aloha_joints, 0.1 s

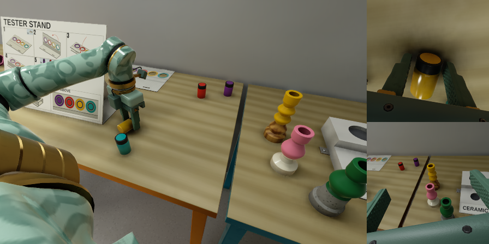R joints 111 48 -34 137 -123 91 18, 427 -95 381, 65 69 -31, 74 -67 5, 110. L joints -43 74 65 121 -137 125 -18, 352 492 21, -4 -1 -100, 14 -99 0, 44. Torso joints 175. Base. Head 49 41. Camera 200 63 393, 50 56 -66, 75 -66 0
[-0.750, 1.298, 1.141, 2.115, -2.386, 2.174, -0.317, 0.40, 1.933, 0.846, -0.599, 2.396, -2.143, 1.595, 0.318, 1.00, 0.175, 0.000, 0.000, 0.000, 0.850, 0.721]

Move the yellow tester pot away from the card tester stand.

[-0.796, 1.420, 1.128, 2.009, -2.362, 2.278, -0.369, 0.40, 1.934, 0.845, -0.599, 2.396, -2.143, 1.595, 0.317, 1.00, 0.175, 0.000, 0.000, 0.000, 0.850, 0.721]
